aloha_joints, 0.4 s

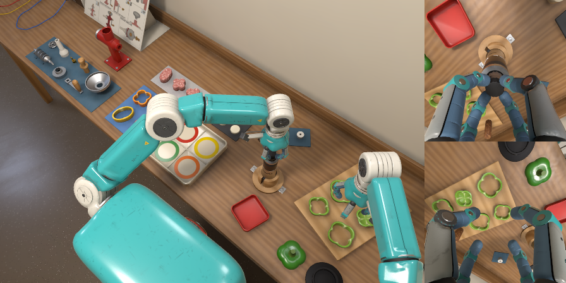R joints 132 74 -108 93 125 -93 -51, 452 -308 244, 0 0 -100, 0 100 0, 58, tips 0 -35 123, 36 0 123, 0 36 123, -36 0 123. L joints 141 14 -124 59 -20 79 136, 473 -42 200, 0 0 -100, 1 100 0, 21, tips 0 17 123, 18 0 123, 0 -18 124, -17 0 123. Torso joints 349. Base. Camera -12 -283 1166, 36 37 -86, 64 -77 -6
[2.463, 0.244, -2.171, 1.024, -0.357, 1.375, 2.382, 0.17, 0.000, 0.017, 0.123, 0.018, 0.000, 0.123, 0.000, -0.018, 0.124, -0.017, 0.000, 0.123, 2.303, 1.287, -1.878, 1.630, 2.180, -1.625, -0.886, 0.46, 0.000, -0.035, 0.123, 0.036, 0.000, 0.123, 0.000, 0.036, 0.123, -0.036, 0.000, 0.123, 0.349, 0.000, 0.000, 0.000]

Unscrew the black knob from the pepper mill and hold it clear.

[2.473, 0.238, -2.191, 1.025, -0.334, 1.371, 2.492, 0.27, 0.000, 0.024, 0.123, 0.025, 0.000, 0.123, 0.000, -0.025, 0.124, -0.023, 0.000, 0.123, 2.303, 1.287, -1.878, 1.630, 2.180, -1.624, -0.885, 0.46, 0.000, -0.035, 0.123, 0.036, 0.000, 0.123, 0.000, 0.036, 0.123, -0.036, 0.000, 0.123, 0.349, 0.000, 0.000, 0.000]
